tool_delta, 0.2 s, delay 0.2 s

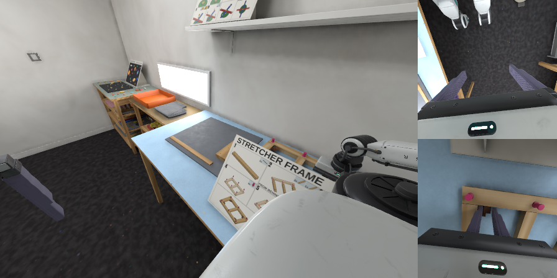R 448 514 328, 0 100 0, -67 0 75, 27. L -331 258 84, 0 100 0, -71 0 -71, 128. Base. Head -45 35. Camera 1346, 0 57 82, 100 0 0

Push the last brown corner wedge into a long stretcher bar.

R495504457500500505499 L500500500 E500500
